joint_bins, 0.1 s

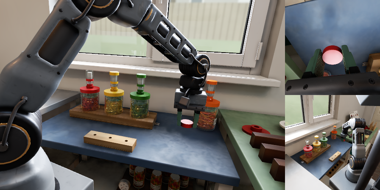R joints 37 25 96 -1 59 -47, 439 -283 105, -1 -1 -100, -19 98 0, 40. Torso joints 404. Base. Camera -116 -356 338, 88 38 -27, 41 -91 5

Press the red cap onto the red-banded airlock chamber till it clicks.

119 118 137 128 129 137 80 128 128 128 128
